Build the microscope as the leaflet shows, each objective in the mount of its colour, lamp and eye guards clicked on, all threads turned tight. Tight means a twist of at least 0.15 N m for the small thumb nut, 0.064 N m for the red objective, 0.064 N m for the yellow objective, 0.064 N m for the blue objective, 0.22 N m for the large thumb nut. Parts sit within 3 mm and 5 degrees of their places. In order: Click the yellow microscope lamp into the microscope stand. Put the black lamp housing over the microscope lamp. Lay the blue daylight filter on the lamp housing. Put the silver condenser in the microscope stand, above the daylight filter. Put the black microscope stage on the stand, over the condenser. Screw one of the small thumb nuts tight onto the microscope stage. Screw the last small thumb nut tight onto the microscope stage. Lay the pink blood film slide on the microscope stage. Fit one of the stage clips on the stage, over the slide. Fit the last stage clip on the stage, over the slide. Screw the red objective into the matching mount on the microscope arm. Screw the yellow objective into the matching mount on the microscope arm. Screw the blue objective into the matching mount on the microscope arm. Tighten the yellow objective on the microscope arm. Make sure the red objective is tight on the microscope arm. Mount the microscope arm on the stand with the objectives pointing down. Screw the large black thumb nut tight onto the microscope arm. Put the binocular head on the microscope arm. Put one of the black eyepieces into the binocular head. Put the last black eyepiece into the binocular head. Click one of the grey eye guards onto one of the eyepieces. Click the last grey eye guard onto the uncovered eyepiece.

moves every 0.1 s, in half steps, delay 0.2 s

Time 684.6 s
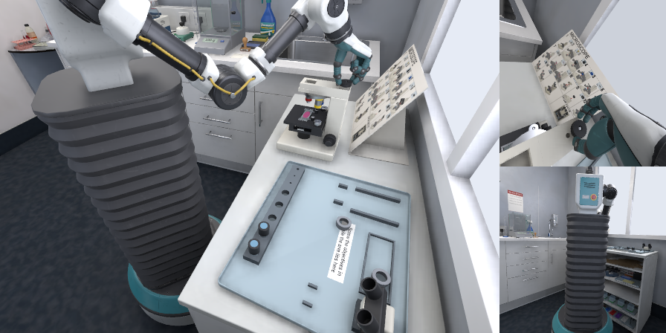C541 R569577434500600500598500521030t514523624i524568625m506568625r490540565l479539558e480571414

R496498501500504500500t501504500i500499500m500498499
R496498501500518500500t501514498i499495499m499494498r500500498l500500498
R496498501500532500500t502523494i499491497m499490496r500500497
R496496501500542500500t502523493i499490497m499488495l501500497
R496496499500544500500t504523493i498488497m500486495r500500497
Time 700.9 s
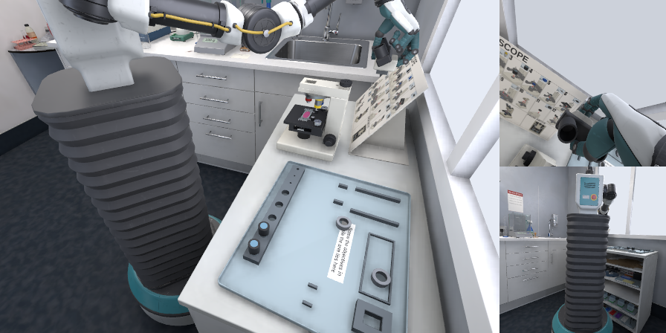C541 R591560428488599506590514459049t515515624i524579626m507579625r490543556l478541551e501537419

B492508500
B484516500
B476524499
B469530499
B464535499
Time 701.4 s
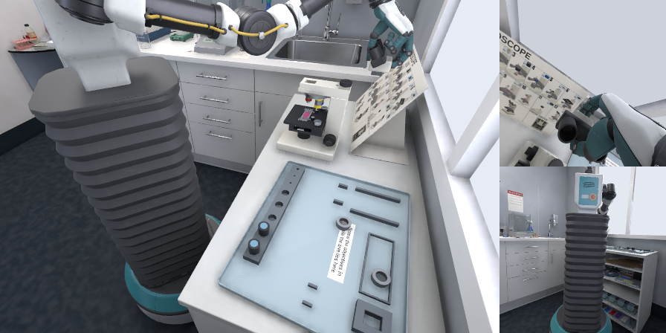C541 R584560431487599507590514458049t515515624i524579626m507579625r490543556l478541551e492538422

B462538499
B462538499
B464535499
B469531499
B474525500
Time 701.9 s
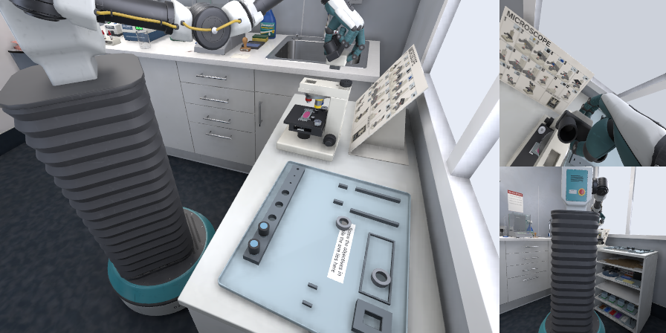C541 R556559441488599506590514458049t515515624i524579626m507579625r490543556l478541551e467537432

B482518500
B490510500
hold
hold
hold
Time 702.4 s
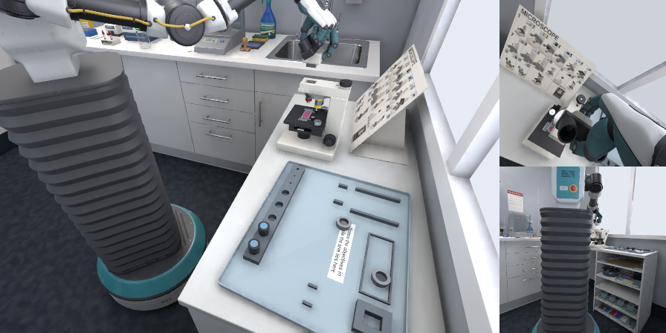C541 R544559445488599506590514458049t515515624i524579626m507579625r490543556l478541551e456536436

hold
hold
hold
hold
hold
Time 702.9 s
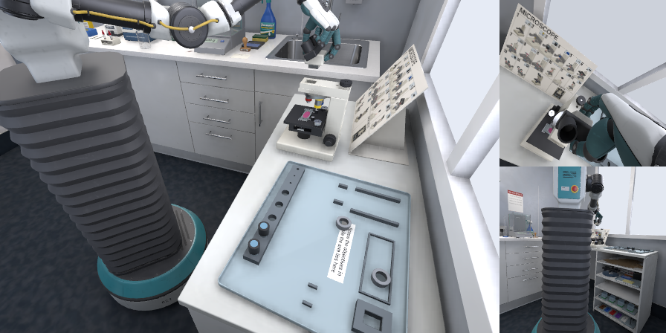C541 R545560445488599506590514458049t515515624i524579626m507579625r490543556l478541551e456537436

hold
hold
R496514501
R494534503502502500500
R493542505
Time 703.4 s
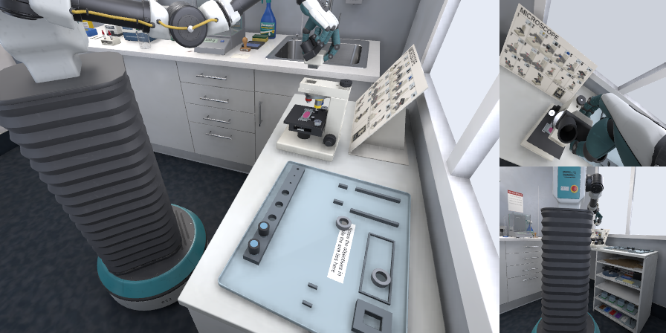C541 R546561445488599507590514458049t515515624i524579626m507579625r490543556l478541551e455537436

R495526503
R496512501
hold
hold
hold
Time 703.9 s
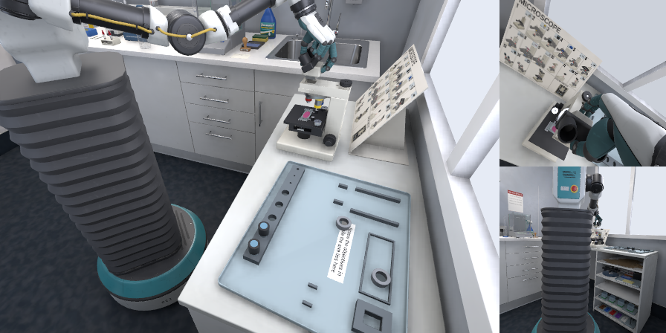C541 R545569445487599507589515457049t515515624i524579626m507579625r490543556l478541551e454541435

R496494499500500498500
R496498499
R496504499
R496510501
R496512501
R496514501
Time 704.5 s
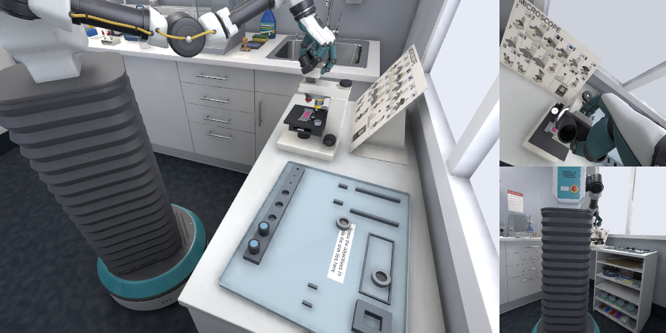C541 R545570445488599508589514457049t515515624i524579626m507579625r490543556l478541551e454543435

R496512501
R496510501
R496502501
hold
hold
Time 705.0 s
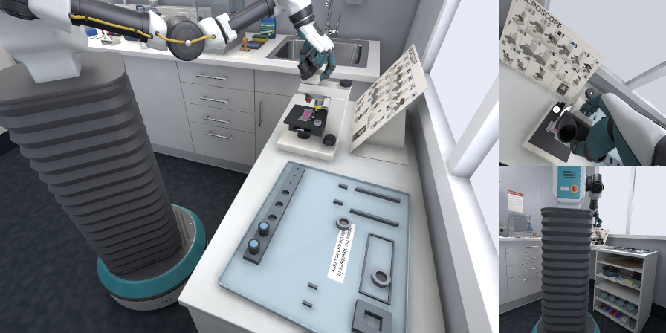C541 R545575445488599508589514457049t515515624i524579625m507579625r490543556l478541551e453545435

R496498499500502500500t502518497i499490499m499490498
Rt499500500i500499500m500499500
Rt500498500i500502500m500502500
R496492501t500497500i500504500m500504500
R496472501t500493500i500507500m500507500r500499502l500499501
R498448500i500506500m500506500r500496504l501497503
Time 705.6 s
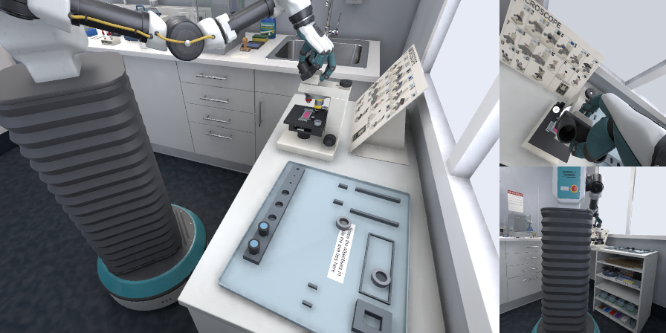C541 R545574445488599508589514457054t515512625i524581626m507581625r490543556l478541551e453544435

R497426492t500497500i500501500m500502500r500499505l500498505
R495422477498504500500t500501500m500499500r500499503
R490440438498512498500r499501505l500500502
R485466401496518497500t500502500l501500502
R477492374496522497500
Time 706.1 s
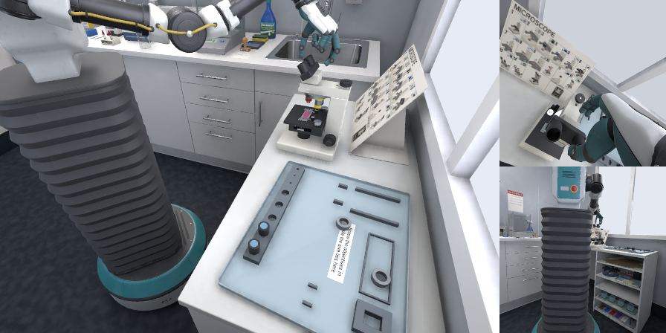C541 R545559440489599508588513453062t515508625i524585626m507585625r490541561l478539556e456540433

R470502367496522497500r500500502l501500502
R461514368496522497500l500500502
R455522373496522497500
R450534378496522497500r500499501
R447542382494522499500l500500501
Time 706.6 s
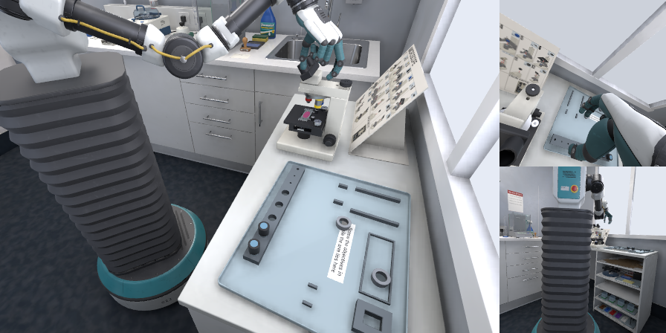C541 R538562406493600506577509437061t515509625i524584626m507585625r490541565l479539559e454553413

R445550388496522499500
R444558390496522497500
R444566395496520497500
R441574399496520497500
R442580407496520497500
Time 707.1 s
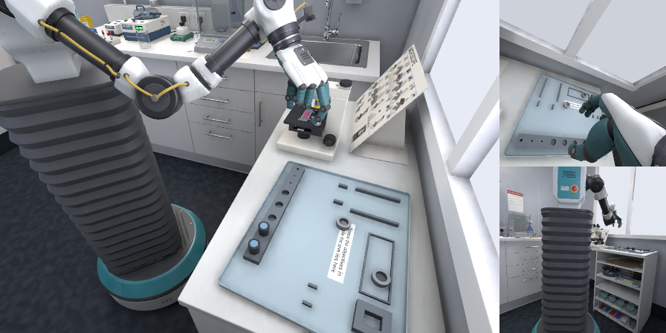C541 R524576376496600504564506423061t515509625i524584626m507585625r490540566l478539560e441567384

R443590414496520497500
R446596424496518497500
R447602428496518497500
R452602439496518497500
R458598450498516500500
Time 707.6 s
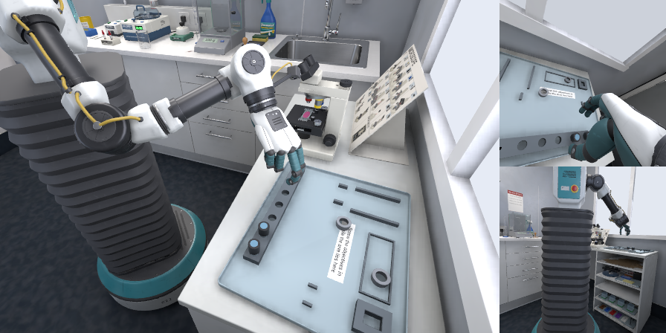C541 R511600354499600502550502413061t515509625i524584626m507585625r490540566l478539560e420569360

R467584463498512500500
R473568472498510500500
R482544483
R489526490498504498500
R494510497
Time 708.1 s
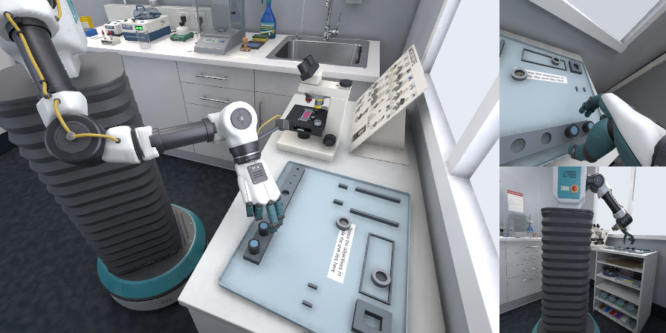C541 R503621345500600500541500409061t515509625i524584626m507585625r490540566l478539560e412572357

R496502499
hold
R500496502
hold
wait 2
R501496504
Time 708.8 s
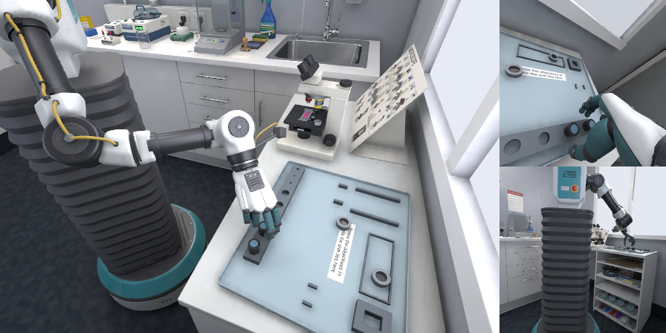C541 R502623344501600500540500408061t515509625i524584626m507585625r490540566l478539560e411572357

hold
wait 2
Rt500510500i500490500m500489500
Rt500508500i499496500m499496500r500500499l501500499
Rt500503500i500497500m500496500r501500500l501500500
R500500502t500503500i500496500m500496500
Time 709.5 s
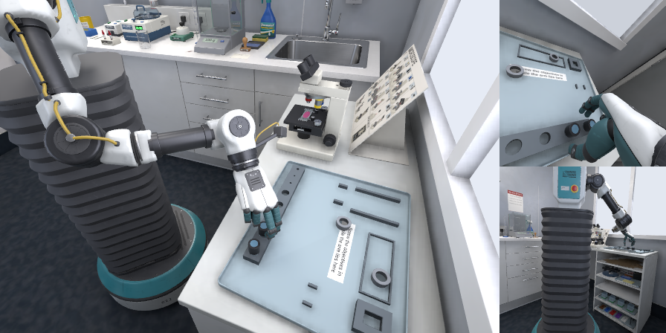C541 R503623344500600500540500408051t515514625i524580626m507580626r490540566l478539560e411572357

R500514502500500502500t500509499i500493499m500493499r500500499l500501500
R500526502t501523495i499487498m499488497r499500497l500500498
R500530502t500504499i500497499m500497499r499500500l500501500
R500526502t500494501i500503501m500503501l500500501
R500514502500500500500t499487502r500500502
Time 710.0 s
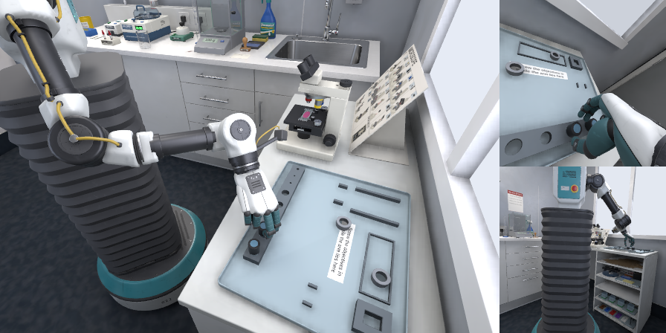C541 R503626344499600500540500408025t516530622i523569624m506570624r490540564l479539558e411574360

Rt500493501m500503501
Rt500498500
R498496502
hold
hold
Rt500505500i500494500m500495500
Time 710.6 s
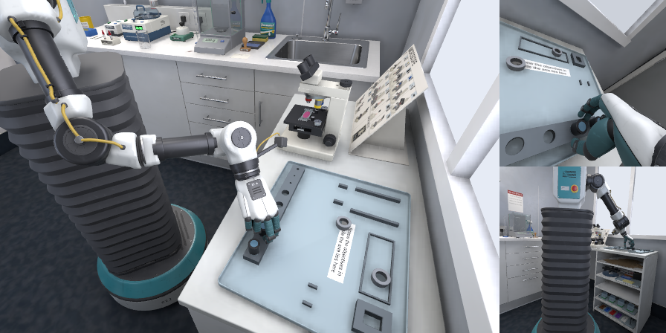C541 R503629344499600500540500408041t515519624i523574626m506574625r490540566l478539560e411575362

hold
Ri500493499m500495500
Rt500504500i500493499m500495500
Ri500494500m500495500
Rt500503500m500495500
Rt500501500i500501500m500495500
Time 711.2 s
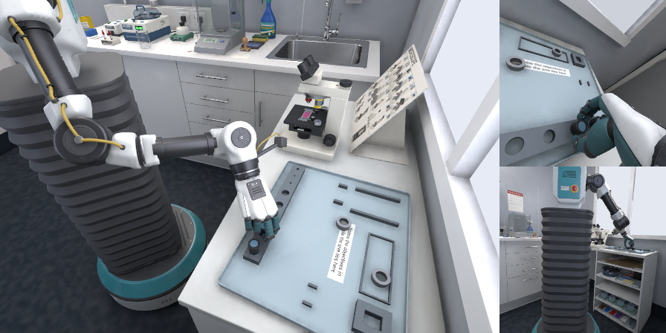C541 R503629344499600500540500408027t515525624i523565625m506567625r490540566l478539560e411575362

Rt500499500m500495500
Rt500502499i500497499m500499499
Rt500508498i500494499m500498498r500500499l500500499
Rt501510498m500498498r500500497l501500497
R500488502t501510498i499495499m500496499
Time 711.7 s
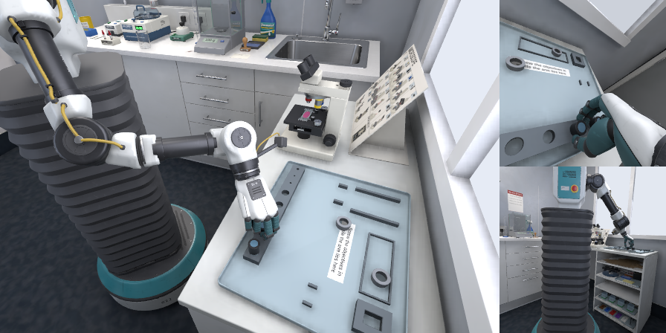C541 R503629344499600500540500408024t515525624i524564625m506563625r490540566l478539560e411575362

R498474502i499494499m500496499r500500497
R500450502r500500497l501500497
R501428508498496500500t501509498i499493498
R506402529494484499500t501511498m500495498r500500497
R509388550490472501500t502512498i498493498r500501497l500500498
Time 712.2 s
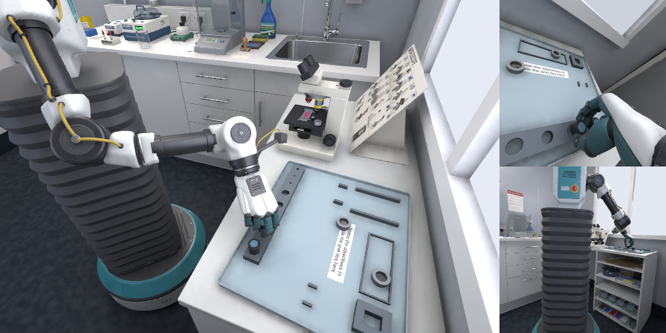C541 R503623344500600500540500408022t515527624i524563626m506563625r490540561l479539556e412572357

R513380566486464500500t502514497i498492498m500494498l500500498
R516380575484460498500r500501497l500501498
R517384581484456498500i499492497
R519390585484456498500r500501498l500501499
R520394591482452500500
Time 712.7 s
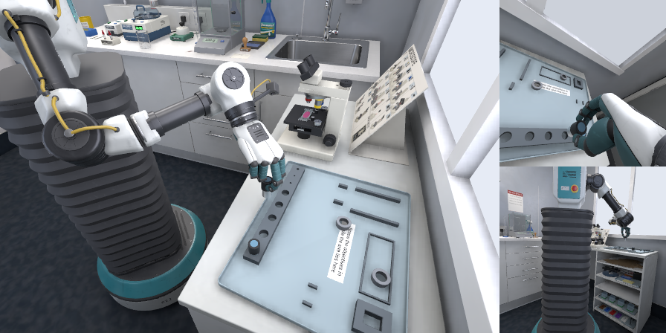C541 R506595358503599489564490423021t515527624i524563626m507563625r490541557l479540552e415570357

R521400598480450499500
R522408606480446499500m499495498r499502499l500501499
R521416612478444497500
R523428612478442497500
R523438614478440497500
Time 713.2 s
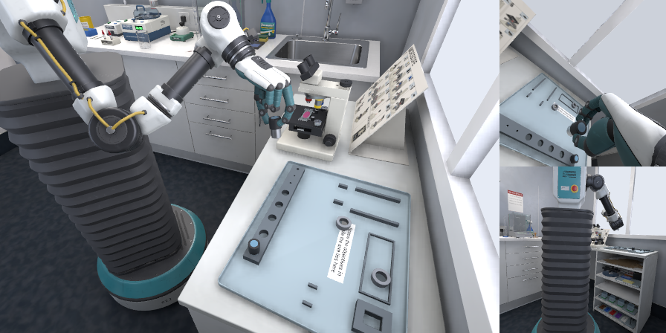C541 R512570382511596476589480460021t515527624i524563625m506563625r490543556l478541551e427577382

R521450614478440497500
R521460612476440497500
R521470610476442497500
R520476608478442497500
R518482605478442497500
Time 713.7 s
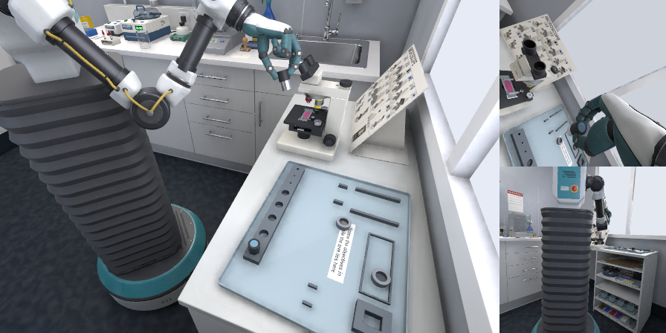C541 R519557410529590467596475515021t515527624i524563625m506562625r490543556l478542551e432578412

R519488601478442497500
R516492591480448497500
R513494581484454498500
R511496564488462498500
R509498550490468499500
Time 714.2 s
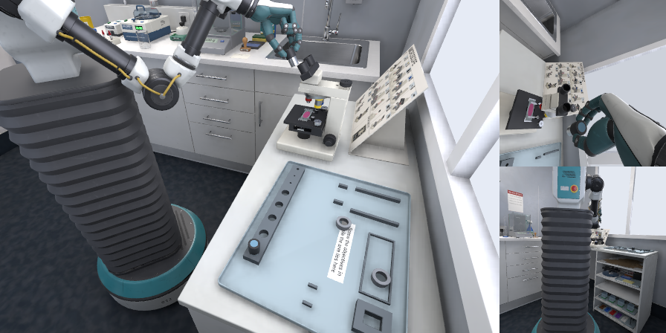C541 R525554436546583469576480562021t515527624i524563625m506562625r490543556l478542551e433574428

R510506530492480499500
R510514514496488499500
R507512505
hold
hold
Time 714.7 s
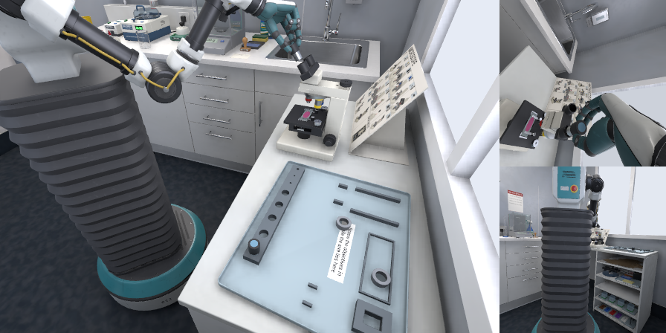C541 R529556445553581474562485577021t515527624i524563625m506562625r489543556l478542551e434572429

hold
hold
R496496501
R494496501
hold
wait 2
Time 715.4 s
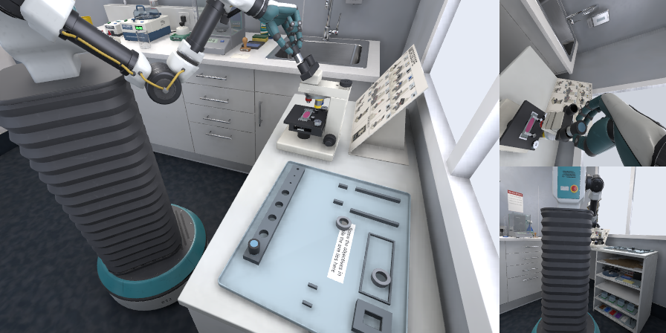C541 R529556445553581474562485577021t515527624i524563625m506562625r489543556l478542551e434572429

R500496500498500500500t503514496i498491497
R502496500496502499500
R504504499
R506512497
R509518493
R511514493
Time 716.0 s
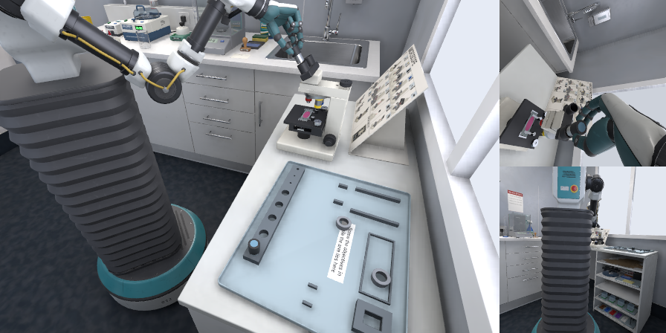C541 R530558444552580472562486577021t516527624i524563625m506562625r489543556l478542551e434572429

R509514495
R508512497
R504508499
hold
hold
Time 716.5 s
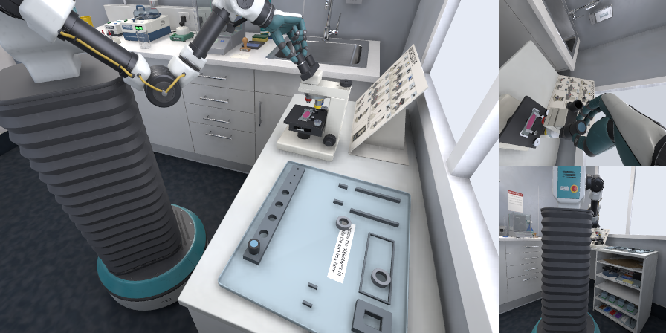C541 R533562443552580472562486577021t516527624i524563625m506562625r489543556l478542551e434573426

Rt501510498i499493498m500497499
Rt500503499i500498499m500499499
Rt500499500i500501500m500501500
R494492501t500497500i500503500m500503500
R483476508t500495500i500505500m500505500
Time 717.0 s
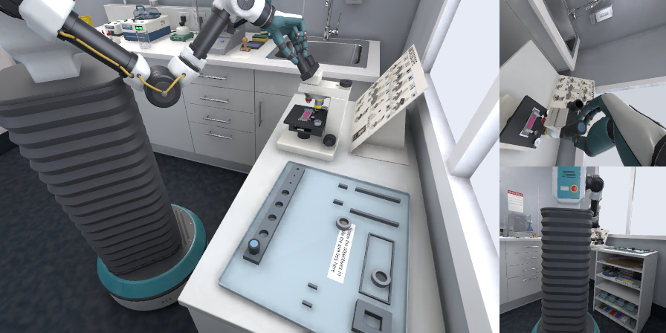C541 R533562443552580472562486577023t515526624i524564625m506563625r489543556l478542551e434573426

R472460512t500491500i500511500m500511500r500498504l500498504
R469452504502508500500t500495500i500508500r500499503l500499503
R473458488506516501500r500498507l501498506
R481472461512530502500t500501500r500499504
R487488436516542502500r500500504l500500503
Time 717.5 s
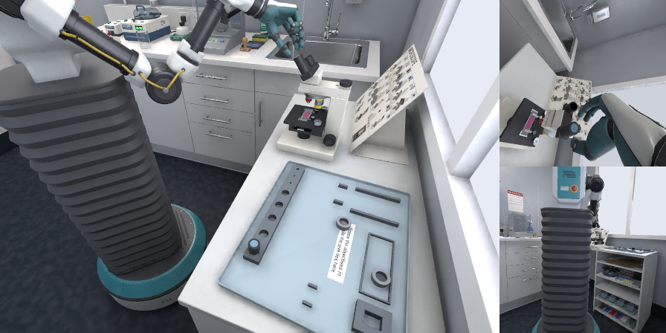C541 R528554443551581471566485573041t515518624i524574625m506574625r490542560l478540555e434572430

R486502413520552503500r500500502l500500502
R481510403520556501500r500500502
R474522396522558501500r500500502
R468530393522558501500r500500502l501500501
R465540388522558503500r500499501
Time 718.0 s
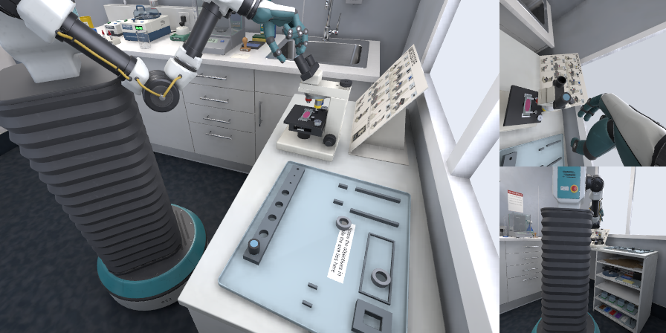C541 R523556421536587466591476535041t515519624i524574625m506575625r490541565l478539559e433576418

R465548386522558503500r500499501
R463556386520556503500
R463560388520554501500
R462564390520552501500
R464568392518550502500
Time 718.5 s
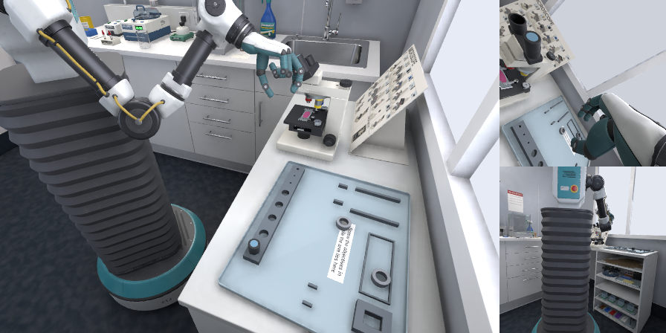C541 R514570392518594471596476483041t515519624i524574625m506575625r490540566l479539559e425580388

R464572394518550502500
R466576396518548500500
R469578399518546500500
R471580401518544502500
R471584403516544502500
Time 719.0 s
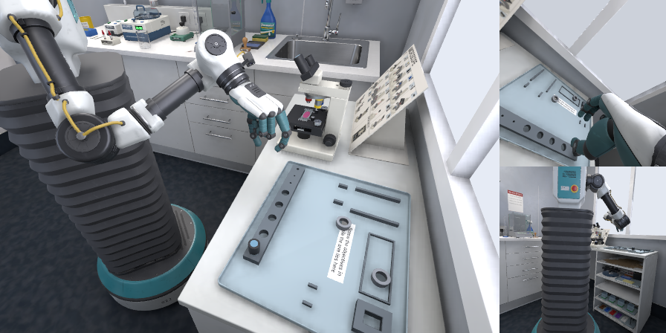C541 R505590365506598482580484442041t515519624i524574625m506575625r490540566l479539559e412570355

R473586403516544500500
R476588408516542500500
R479582416514538500500
R483570431512532502500
R487556448508526501500
